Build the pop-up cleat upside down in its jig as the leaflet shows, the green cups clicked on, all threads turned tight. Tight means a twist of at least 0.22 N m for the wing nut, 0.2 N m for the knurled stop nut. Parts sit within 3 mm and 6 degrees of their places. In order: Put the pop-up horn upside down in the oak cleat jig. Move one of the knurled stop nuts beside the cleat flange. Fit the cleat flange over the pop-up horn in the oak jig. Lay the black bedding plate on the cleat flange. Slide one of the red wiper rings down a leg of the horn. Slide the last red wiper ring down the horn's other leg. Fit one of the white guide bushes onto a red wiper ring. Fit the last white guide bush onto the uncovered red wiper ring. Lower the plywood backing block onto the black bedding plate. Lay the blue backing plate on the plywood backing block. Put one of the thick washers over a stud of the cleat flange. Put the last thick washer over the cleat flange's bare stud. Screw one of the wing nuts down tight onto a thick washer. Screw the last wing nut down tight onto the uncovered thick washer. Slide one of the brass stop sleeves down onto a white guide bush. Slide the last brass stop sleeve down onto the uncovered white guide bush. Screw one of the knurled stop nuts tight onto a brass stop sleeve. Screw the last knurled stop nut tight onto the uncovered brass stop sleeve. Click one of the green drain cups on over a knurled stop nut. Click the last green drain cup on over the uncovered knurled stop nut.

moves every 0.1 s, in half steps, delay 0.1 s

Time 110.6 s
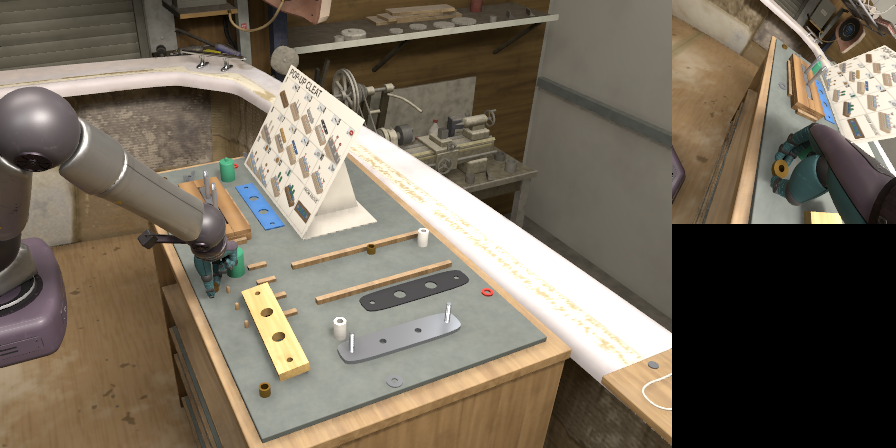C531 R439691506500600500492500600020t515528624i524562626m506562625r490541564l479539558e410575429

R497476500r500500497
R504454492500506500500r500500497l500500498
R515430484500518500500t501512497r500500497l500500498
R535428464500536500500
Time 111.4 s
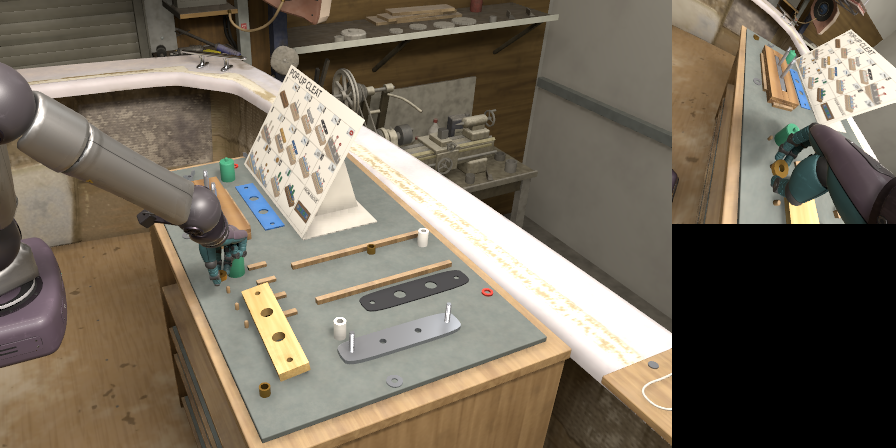C531 R445679500500600500513500599019t515528624i524562625m506562626r490541558l479541552e397566430

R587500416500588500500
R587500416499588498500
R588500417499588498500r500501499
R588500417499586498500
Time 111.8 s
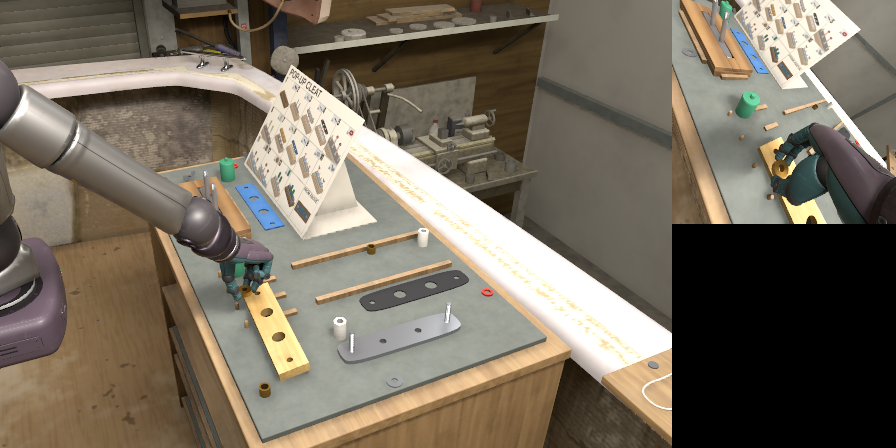C531 R460679486500600500561500579019t515528624i524562625m506562626r490542557l478542551e393564431

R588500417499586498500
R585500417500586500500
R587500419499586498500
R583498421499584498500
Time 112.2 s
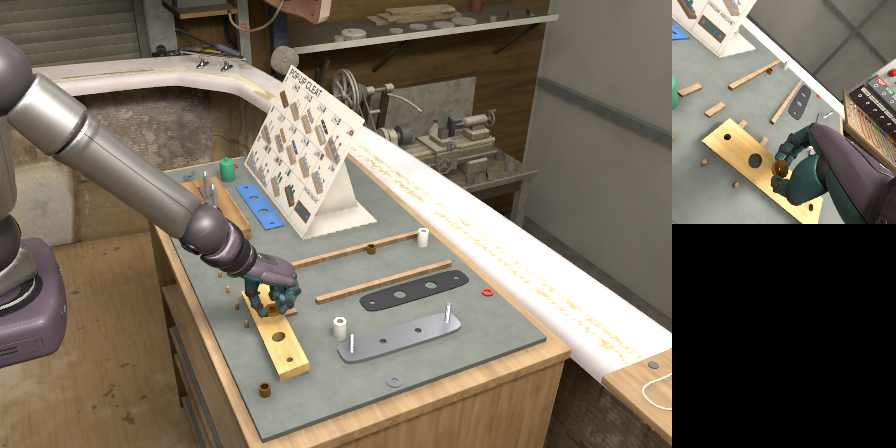C531 R474679473499600501590500543019t515528624i524562625m506562626r490543556l478542551e395561440

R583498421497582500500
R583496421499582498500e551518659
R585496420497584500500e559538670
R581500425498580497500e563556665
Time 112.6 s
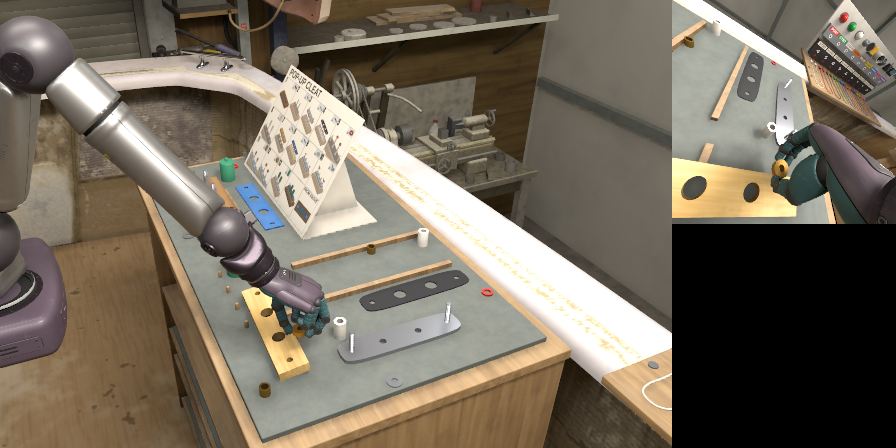C531 R487680460499600501600501499019t515528624i524562625m506562626r490543556l478542551e402561460

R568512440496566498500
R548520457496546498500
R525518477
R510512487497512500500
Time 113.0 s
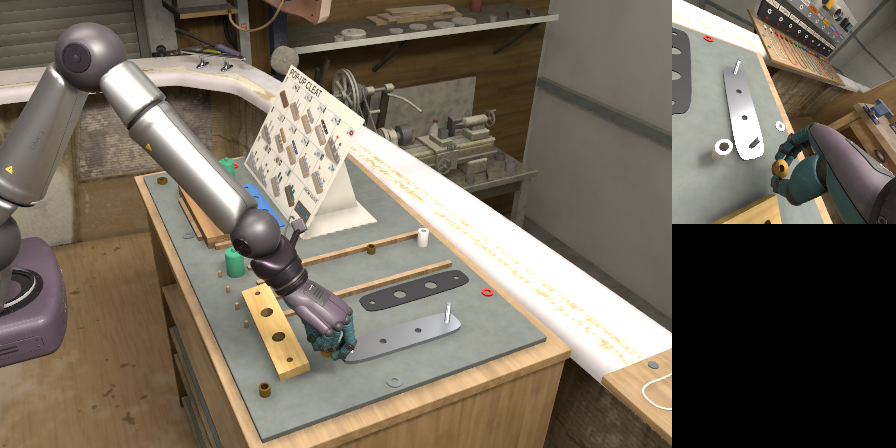C531 R498681450500600501593501464019t515528624i524562625m506562626r490543556l478542551e412570482

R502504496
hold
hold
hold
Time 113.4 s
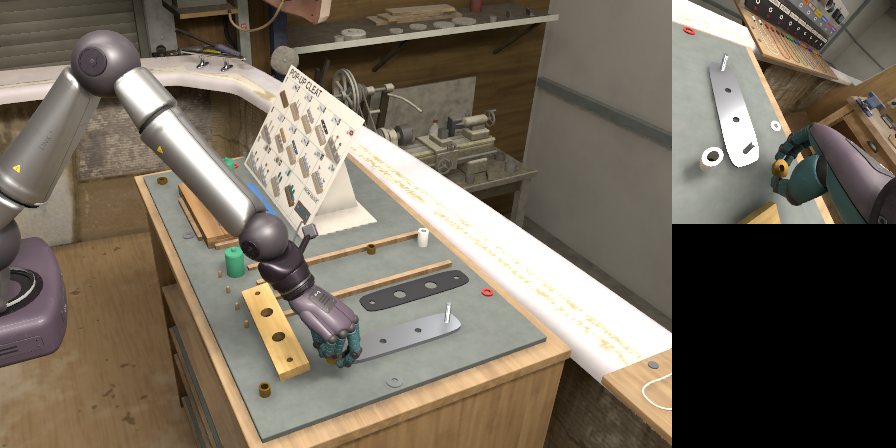C531 R500683448500600500590500456019t515528624i524562625m506562626r490543556l478542551e414573486

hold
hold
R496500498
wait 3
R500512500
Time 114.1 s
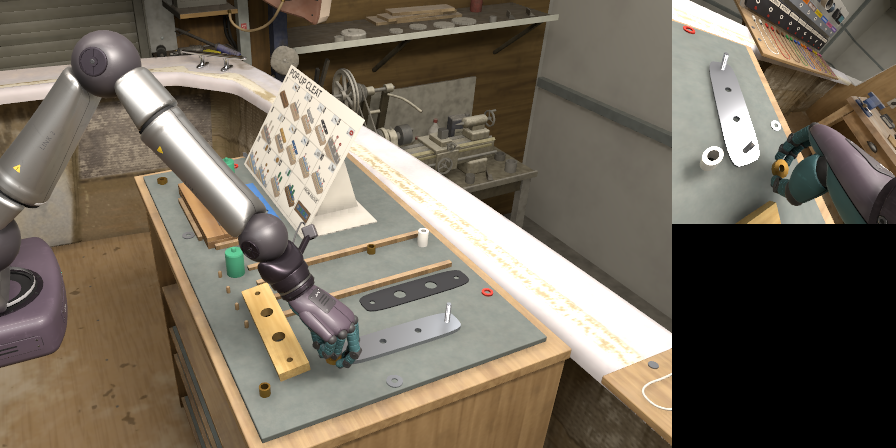C531 R500683448500600500590500457019t515528624i524562625m506562626r490543556l478542551e414573486

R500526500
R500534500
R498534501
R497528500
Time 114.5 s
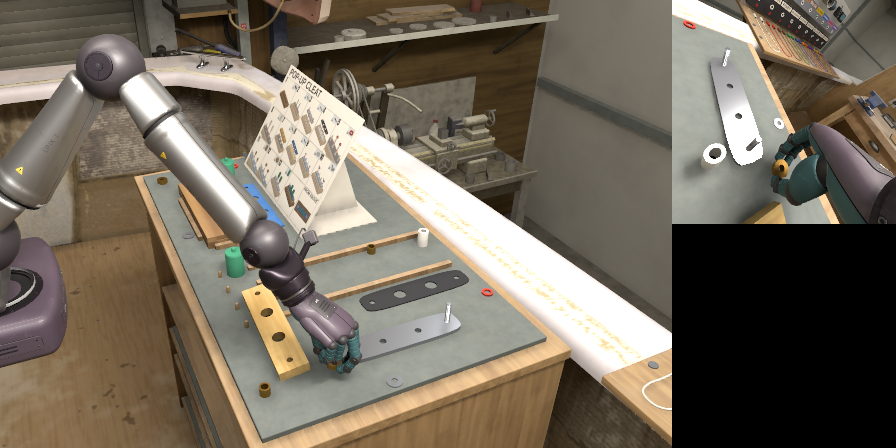C531 R500687448500600500590500456019t515528624i524562625m506562626r490543556l478542551e416574485

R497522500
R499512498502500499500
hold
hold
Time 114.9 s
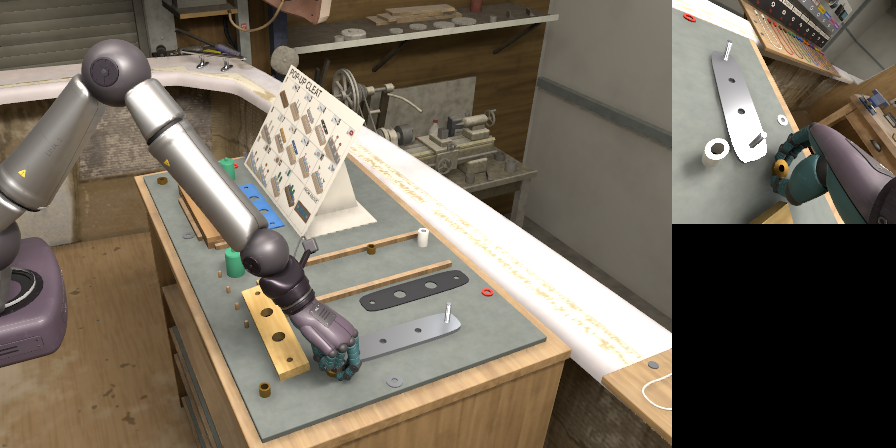C531 R500690448500600500590500457019t515528624i524562625m506562626r490543556l478542551e418575484

hold
hold
Rt500506499i500497499m500497499
Rt500499500i500499500m500499500
Rt500498500i500502500m500502500
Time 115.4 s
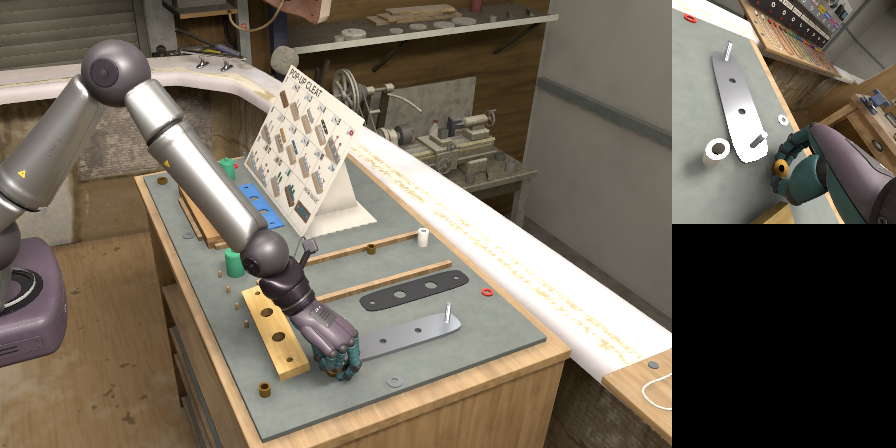C531 R500690448500600500590500457020t515528624i524562625m506562626r490543556l478542551e418575483

Rt500496500i500505500m500504500
Rt500494500i500509500m500510500r500499502l500499501
Rt500496500m500508500r500497503l501498505
Rt500499500m500504500r500498506l500499503
